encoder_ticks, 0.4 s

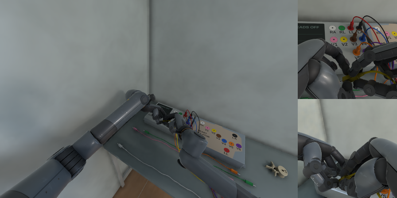R joints 11 39 -41 115 -16 -43 107, 589 -74 173, 46 60 -66, 88 -39 27, 1, tips 17 39 122, 25 58 124, 6 55 124, -13 40 60. L joints 47 19 -35 79 66 -73 38, 600 -61 153, -51 -48 -71, -85 41 34, 3, tips 17 -32 108, 25 -58 110, 6 -45 64, -14 -43 57. Torso joints 619. Base. Camera 137 2 668, 80 2 -61, 3 -100 0
2170,2487,1578,3353,1863,1564,3262,1,17,39,122,25,58,124,6,55,124,-13,40,60,2578,2263,1650,2950,2805,1215,2480,3,17,-32,108,25,-58,110,6,-45,64,-14,-43,57,619,0,0,2048

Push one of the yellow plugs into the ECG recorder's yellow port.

2170,2487,1578,3353,1863,1563,3262,0,21,69,107,24,41,117,6,39,116,-13,41,58,2591,2268,1661,2929,2819,1208,2461,11,17,-27,108,26,-65,110,6,-43,71,-14,-42,62,619,0,0,2048
